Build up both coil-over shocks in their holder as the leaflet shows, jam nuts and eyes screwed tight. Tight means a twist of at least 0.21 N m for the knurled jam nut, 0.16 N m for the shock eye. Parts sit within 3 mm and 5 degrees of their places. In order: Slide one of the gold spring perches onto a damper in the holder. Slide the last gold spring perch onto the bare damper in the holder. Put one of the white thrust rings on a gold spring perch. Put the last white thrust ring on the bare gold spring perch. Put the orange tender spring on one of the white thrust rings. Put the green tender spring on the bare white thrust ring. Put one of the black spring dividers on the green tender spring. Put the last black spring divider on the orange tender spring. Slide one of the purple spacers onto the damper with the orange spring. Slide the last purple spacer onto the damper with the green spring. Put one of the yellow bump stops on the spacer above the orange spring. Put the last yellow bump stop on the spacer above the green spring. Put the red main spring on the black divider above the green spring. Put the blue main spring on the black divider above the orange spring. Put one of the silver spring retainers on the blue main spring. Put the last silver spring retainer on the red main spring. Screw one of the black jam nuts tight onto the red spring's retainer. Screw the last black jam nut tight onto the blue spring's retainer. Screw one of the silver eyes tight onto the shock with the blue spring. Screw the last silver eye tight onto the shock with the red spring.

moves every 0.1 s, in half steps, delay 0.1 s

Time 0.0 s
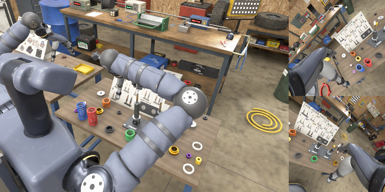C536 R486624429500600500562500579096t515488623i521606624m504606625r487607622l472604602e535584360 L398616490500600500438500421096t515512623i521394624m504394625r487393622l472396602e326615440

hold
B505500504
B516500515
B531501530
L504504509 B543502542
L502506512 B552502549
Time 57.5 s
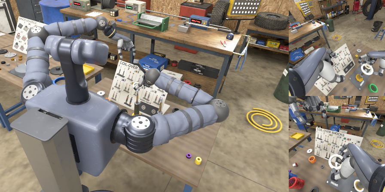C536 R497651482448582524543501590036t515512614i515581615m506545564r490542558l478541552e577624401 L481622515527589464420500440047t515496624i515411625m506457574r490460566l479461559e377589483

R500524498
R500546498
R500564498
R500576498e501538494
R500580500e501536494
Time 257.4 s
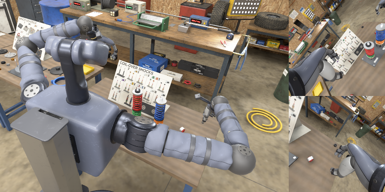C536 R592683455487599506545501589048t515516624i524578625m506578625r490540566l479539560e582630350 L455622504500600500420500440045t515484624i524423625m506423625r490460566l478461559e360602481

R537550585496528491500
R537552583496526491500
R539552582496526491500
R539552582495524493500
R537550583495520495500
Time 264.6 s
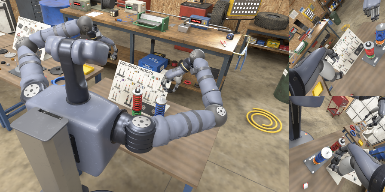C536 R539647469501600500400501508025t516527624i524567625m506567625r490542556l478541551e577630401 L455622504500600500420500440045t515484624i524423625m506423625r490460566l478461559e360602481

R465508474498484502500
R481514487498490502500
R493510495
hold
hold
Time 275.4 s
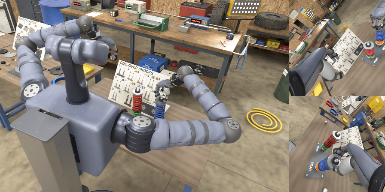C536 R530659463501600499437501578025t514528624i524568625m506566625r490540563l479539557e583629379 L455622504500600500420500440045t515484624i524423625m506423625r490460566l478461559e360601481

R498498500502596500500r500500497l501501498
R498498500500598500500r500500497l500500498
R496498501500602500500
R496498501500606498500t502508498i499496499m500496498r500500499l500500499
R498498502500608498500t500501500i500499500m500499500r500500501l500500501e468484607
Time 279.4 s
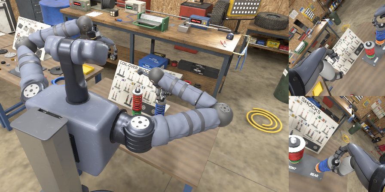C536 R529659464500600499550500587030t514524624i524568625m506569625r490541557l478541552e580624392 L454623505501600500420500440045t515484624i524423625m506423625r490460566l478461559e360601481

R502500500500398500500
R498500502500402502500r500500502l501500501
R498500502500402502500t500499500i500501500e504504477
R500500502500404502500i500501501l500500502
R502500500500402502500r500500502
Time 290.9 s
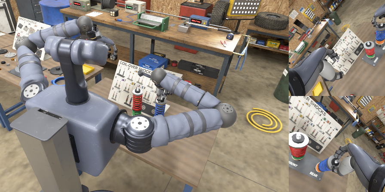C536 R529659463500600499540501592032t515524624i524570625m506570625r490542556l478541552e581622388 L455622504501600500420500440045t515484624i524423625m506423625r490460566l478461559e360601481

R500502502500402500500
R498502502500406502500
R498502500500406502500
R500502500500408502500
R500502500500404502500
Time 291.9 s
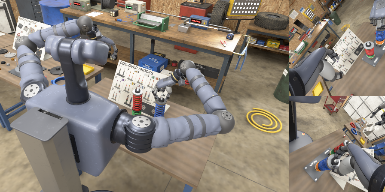C536 R530659463501600500400501509029t515525624i524568625m506569625r490540565l479539558e580629393 L455622504500600500420500440045t515484624i524423625m506423625r490460566l478461559e360601481

R500502498500590500500t499506499i500499500m500498500r500500499l500501500e522490427
R501502496500604502500t501513497i499497499m500495498r500500497l501501498
R500502500500604502500t503518495i499495498m499493497l501500497
R498502502500598502500t504515496i499493498m499492497r500500497l501500497
R498500502502594502500t504515496i499492499m500492498r500500497l500500497
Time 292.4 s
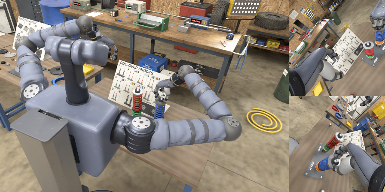C536 R530659463501600499435501576025t514528624i524567624m506567624r490540563l479539557e583626378 L455622504500600500420500440045t515484624i524423625m506423625r490460566l478461559e360601481

R498500502502592500500r500500497e501480494
R498500502500592500500r500500497l500500498
R500502502500598500500r500500497l500501498e493504550
R500502502500606500500t504514496i498494498l500500498
R500502502500610500500t503506499i499497499m500497499r500501500l501500500
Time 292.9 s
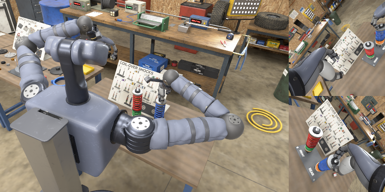C536 R530659463500600499510501600025t513527624i524566625m507567625r491540559l479540554e583624381 L455622504500600500420500440045t515484624i524423625m506423625r490460566l478461559e360602481

R500502502500608500500t502500500i500501500m499500500r500500502l500500501e466476604
R500500502500544498500t503498500i500502500m500502500e483472544
R498500500500456498500t504497500i500503500m500504500l500500501
R500502498498406500500t503498500i500504500m500504500
R504502497498394500500m500503500
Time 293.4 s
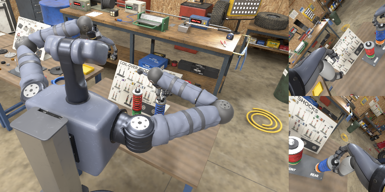C536 R529659464500600500555500584030t513524624i524568625m507569625r491540560l479540554e580621393 L454623504501600500420500440045t515484624i524423625m506423625r490460566l478461559e360601481

R502502498500398500500t500498500
R498502500500404500500
R498502502500406502500
R500502500500406502500
R502502500500408502500i501501501
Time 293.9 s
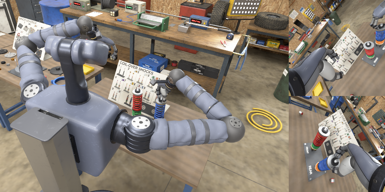C536 R530659463501600499465501593035t514522624i524571625m506572625r491540560l479540555e584625377 L455622504501600500420500440045t515484624i524423625m506423625r490460566l478461559e360601481

R500502500498404502500
R498502500498398500500t501501501i500500501m500499501r500500504l500499504
R498504500498394500500t501504500i499495500m500496500r499500506l500499505
R498506500498392500500t501505500i499494500m500495500e475510586
R500506498498422502500t501505500m500495500
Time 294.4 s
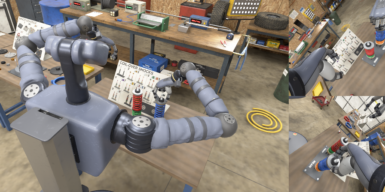C536 R530658463501600500404501527033t514523624i524571626m506570625r490540564l479539558e581630389 L455622504500600500420500440045t515484624i524423625m506423625r490460566l478461559e360601481

R500504498498466500500t500504499i500499499m500499499r500501500
Rt500509498i500497499m500498499r500500497l501501498
Rt500515496i499493498m500495498
Rt501517496i499492498m499493498r500500497l501500497
R498504500500510500500t503528490i499486496m499488495r500500497l500500498
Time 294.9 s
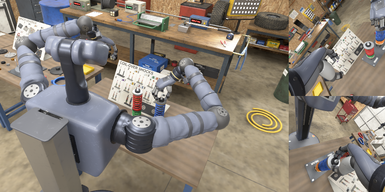C536 R530659463500600500400500493026t515526624i523567625m506567625r490540564l479540558e578630397 L455622504500600500420500440045t515484624i524423625m506423625r490460566l478461559e360601481

R500504500500526500500t505539482i498480493m499482492r500500497l500500498
R500504500500534500500t505540481r500500497l501501498
R498502500500536502500t507541480i496479492m499480491r500501497l501501498
R498502502500538502500i496480493l500501498e510492468
R499502504500538500500t512541481r500501497l500500498
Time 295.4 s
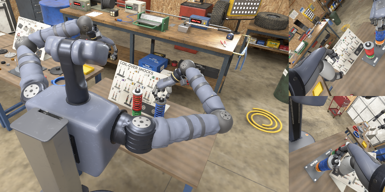C536 R530659463500600500401500514022t510528623i524564624m505566624r490540560l479540554e580630392 L455622504500600500420500440045t515484624i524423625m506423625r490460566l478461559e360601481

R499502504500528500500
Rt513540481i497482493m501480491r500501498l500501498
Rt513538483i497483494m501481492
hold
Rt512536484m501482493r499501499
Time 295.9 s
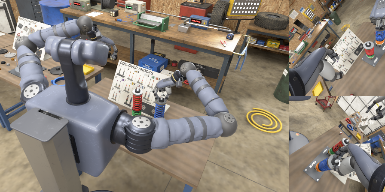C536 R530659463500600500405500532022t510528624i525564625m505566624r490542556l478541551e582629387 L455622504500600500420500440045t515484624i524423625m506423625r490460566l478461559e360601481

R501502504500512500500i496484494m501483493
R501504504500524500500t512535485
R500504502500530500500r500501500
R500504502500532500500
R500504502500532500500t513535485m498484493
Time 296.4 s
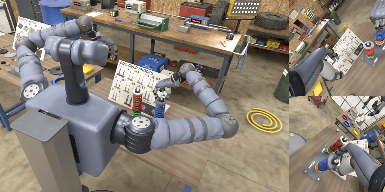C536 R530659463501600500411500545023t511528624i524565625m507566625r490543556l478542551e582629385 L455622504500600500420500440045t515484624i524423625m506423625r490460566l478461559e360601481

R500502502498532500500
R500502502498524500500
Rt515536485m499483493
hold
hold
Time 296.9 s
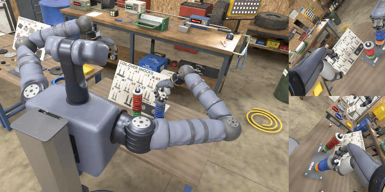C536 R530659463501600500422501562023t511528624i524565625m505565625r490543556l478542551e583628381 L455622504500600500420500440045t515484624i524423625m506423625r490460566l478461559e360601481

R498502500500516500500
R498502500500530500500
R498502498500536500500t515535485i497482494m501487494
R498502498500534500500
R498502498500522502500
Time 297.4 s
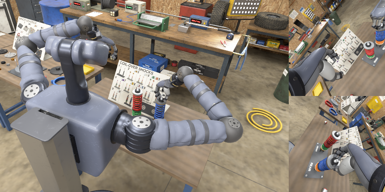C536 R530659463501600500435500576023t512528624i524565625m506565624r490543556l478542551e583627378 L455622504500600500420500440045t515484624i524423625m506423625r490460566l478461559e360601481

Rt512535485
Rt511536484m499484493
Ri497481493
Rt509528489i497486495m499488495
Rt503510498i499495499m500496499
Rt500499500i500501500m501501500
Rt500498500i500502500m501502500
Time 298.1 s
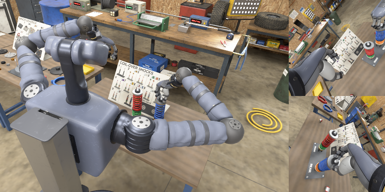C536 R530659463500600500440500580024t515527624i524565625m505566625r490543556l478542551e583627377 L455622504500600500420500440045t515484624i524423625m506423625r490460566l478461559e360601481

Rt501497500i500503500m501503500
Rt501496500i500504500m500504500
Rt501494500i500506500m500505500r500498503l501498502
Rt500494500i499507500m500503500r500497504l501498506
R500502500500498500500i499506500r500498507l500499504
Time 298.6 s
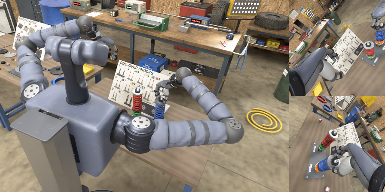C536 R530659463500600500440500580035t516522624i524571625m506572625r490542558l479540552e583627377 L455622504500600500420500440045t515484624i524423625m506423625r490460566l478461559e360601481

R500502500500486500500t500499500l500499502e499494506
R500502500498466500500t500502500r500499503l500500502
R500502500498436498500i500498500m500501501r500500502
R500502500500416500500i501497500r500500502
R498502500500440502500i501497500l500500502
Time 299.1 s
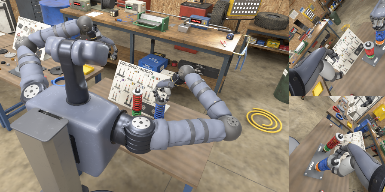C536 R530659463500600501412500547038t515521624i524576625m506571625r490540565l478540557e582628384 L455622504500600500420500440045t515484624i524423625m506423625r490460566l478461559e360601481

Ri500496500m500502501r500500501
Ri500499500m500501501l501500502
Rt500508499i499496500m500497500l501500500
Rt502523495i499489498m500490497r500501498l501500498
Rt504537487i498482495m500483494r500500497
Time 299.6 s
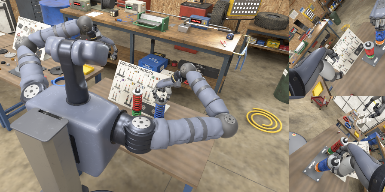C536 R530659463500600501408500538036t515521624i524574626m506569625r490540566l479539559e582629386 L455622504500600500420500440045t515484624i524423625m506423625r490460566l478461559e360601481

Rt505542482i498478494m499484493r500500497l501500497
R498502500500502500500t505542482r500500497
R500502500500516500500r500500497l500500498
R500502500500530500500r500500497l500500498
R500502502500536500500r500500497l500500498
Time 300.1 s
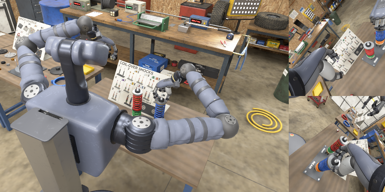C536 R530659463500600500411500545032t513523624i526574626m505566624r490540561l479540555e582629385 L455622504500600500420500440045t515484624i524423625m506423625r490460566l478461559e360601481

R500502502500538500500
R501500504500538498500t510541482r500501498l500501498
R499502504500536500500t509540482i496483495m500477491r500501498e504488479
R501502504500524500500t510541481m500476490l500501498
Rr500501499l500501499
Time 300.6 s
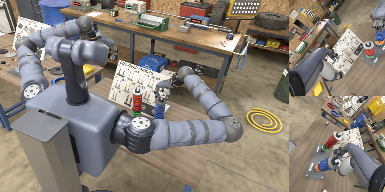C536 R530659463500600500429500571022t508529623i524565624m506567624r490541557l478541552e583627379 L455622504500600500420500440045t515484624i524423625m506423625r490460566l478461559e360601481

Rt512541481i497483494l500501499
hold
R500502502500504500500t512540482i497485495r499501499
R500502502500516498500
R500502502500530498500t512539483m497477490r500502499
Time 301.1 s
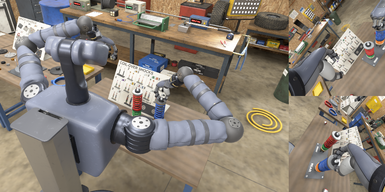C536 R530659463500600500432500574022t508528623i524564625m508566624r490542556l478542551e583627378 L455622504500600500420500440045t515484624i524423625m506423625r490460566l478461559e360601481

R500502502500534500500
R502502502500534500500i498487496r500501500
R502502502500522500500t516538484i498488496
Rt517537484i498489496
Rt517535485
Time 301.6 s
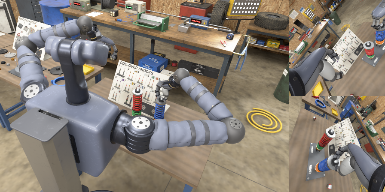C536 R530659463500600500451500587021t505529623i525563624m510566625r490543556l478542551e584626376 L455622504500600500420500440045t515484624i524423625m506423625r490460566l478461559e360601481

Rt517535486i497490497m495478490
Rt513527492i498492498m496482493
Rt504509498i499497499m499494498
Rt500499500i500501500m502501500
Rt500498500i500502500m502503500
Rt500498500i500503500m502504500
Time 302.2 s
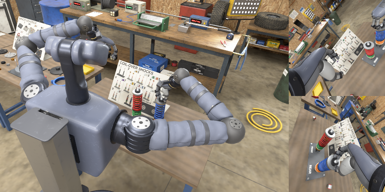C536 R530659464500600500451500587024t505527623i525564625m509566625r490543556l478542551e584626376 L455622504500600500420500440045t515484624i524423625m506423625r490460566l478461559e360601481

Rt500497500i500504500m501504500
Rt505489500i500513500m500512500r500498503l500498504
Rt509488501i500514501m498513501r500496505l500499503
Rt510491501i499513501m497511501r500499505l501498505
Rt505499501i498504501m496504501r500500503l501500503
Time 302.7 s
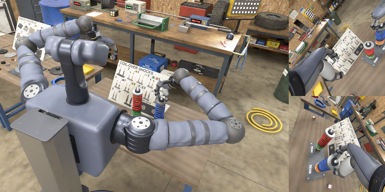C536 R530659463500600500452500588046t510517623i525577625m510578625r490541559l478540554e584626376 L455622504500600500420500440045t515484624i524423625m506423625r490460566l478461559e360601481

Ri499497500m498497500r500500502l500500503
Rt500503500i500495500m499495500r500500502l500500502
Rr500500502
Rt500502500m500499500r500500503l501499502
Rt500508499i499496499m500497499r500500501l501500501
